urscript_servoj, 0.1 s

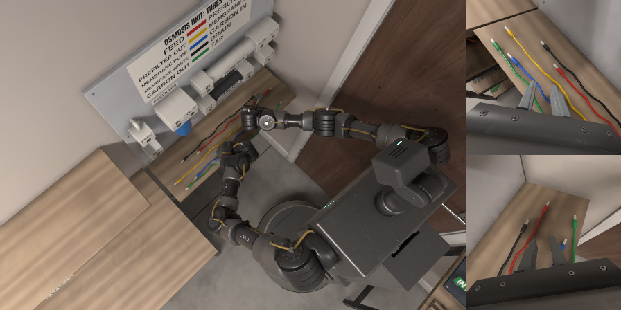R joints 47 -3 -65 46 -1 -91 -80, 650 -145 911, 34 -61 -72, -79 -60 14, 25. L joints 39 15 -65 82 -25 -94 -55, 584 173 912, 51 44 -74, 69 -72 5, 29. Torso joints 915. Base. Camera 195 400 2321, 23 -20 -95, -64 -77 1
servoj([0.8249, -0.0490, -1.1380, 0.8020, -0.0172, -1.5928, -1.4017]) # right
rq_move(196) # right
servoj([0.6736, 0.2647, -1.1267, 1.4318, -0.4417, -1.6410, -0.9554]) # left
rq_move(189) # left
set_torso([0.915])
set_base([0.000, 0.000, 0.0000])

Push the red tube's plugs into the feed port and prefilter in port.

servoj([0.8315, 0.0114, -1.0903, 0.8024, 0.0041, -1.5341, -1.3677]) # right
servoj([0.7491, 0.1368, -1.0975, 1.1723, -0.4025, -1.6353, -0.9533]) # left
set_base([0.000, 0.000, -0.0003])
